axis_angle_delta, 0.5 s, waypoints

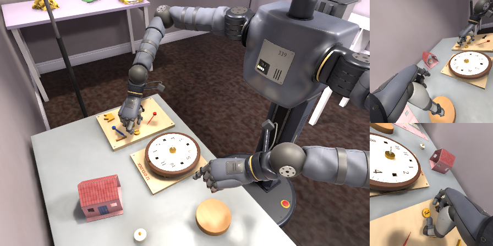R 528 -274 26, 0 0 -100, 80 60 0, 22, tips 16 21 106, 17 73 108, 6 43 74, -10 40 66, -22 39 59. L 487 162 155, -1 -28 -96, -79 60 -16, 65, tips 15 7 124, 15 -102 125, 6 -44 74, -10 -40 66, -22 -39 59. Base. Camera 787 428 726, -43 -60 -68, -82 57 1

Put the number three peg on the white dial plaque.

right position: -0.1 0.1 -3.1; gripper: 1.5; thumb: 0.1 0.5 0.0; index: 0.1 -0.5 0.0; middle: 0.0 0.0 -0.1; ring: 0.0 0.0 0.0; little: 0.0 0.0 0.0
left position: 0.0 0.0 0.0; rotation: -0.59 0.75 0.28 0.1; gripper: 6.6; thumb: 0.0 0.0 0.0; index: 0.0 0.0 0.0; middle: 0.0 0.0 0.0; ring: 0.0 0.0 0.0; little: 0.0 0.0 0.0
base: 0.0 0.0 0.0
